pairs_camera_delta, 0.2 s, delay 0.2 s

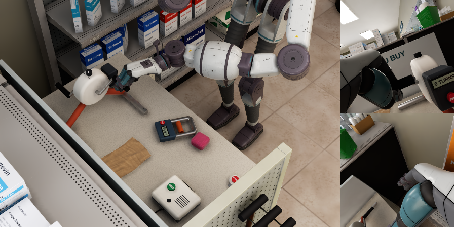R -368 -559 2047, 8 100 5, -91 6 42, 119, tips 21 -14 152, 30 130 154, 6 130 155. L -192 -99 2026, -61 66 43, 58 0 82, 0, tips 22 -51 151, 25 -67 153, 9 -57 82. Camera 2453, 0 -63 -77

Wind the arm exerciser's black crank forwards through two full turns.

R: position x=+0 y=+0 z=+1 rotation rx=+0.1 ry=+0.1 rz=+0.0 | L: position x=-67 y=+17 z=-75 rotation rx=-5.2 ry=-5.2 rz=+4.1 thumb thumb_x=+2 thumb_y=-18 thumb_z=-7 index index_x=+3 index_y=+16 index_z=-7 middle middle_x=+0 middle_y=+2 middle_z=-4
